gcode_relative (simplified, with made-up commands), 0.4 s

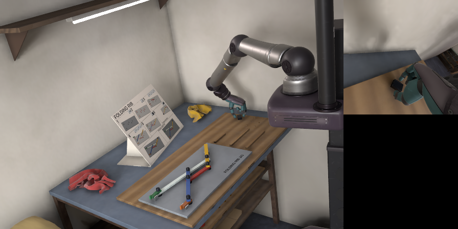R 479 -401 794, 0 0 -100, -90 -44 0, 18, tips 15 24 124, 15 70 126, 6 44 74, -9 40 66, -21 39 60. Base. Camera -252 1378 1661, 50 -77 -38, -86 -47 -18

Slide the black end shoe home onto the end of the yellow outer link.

G91 G1 X0.3 Y0.0 Z-2.5 A0.0 B0.0 C0.0 S16.5
M100 (thumb) -0.1 2.7 -0.8
M100 (index) 0.1 -3.1 0.0
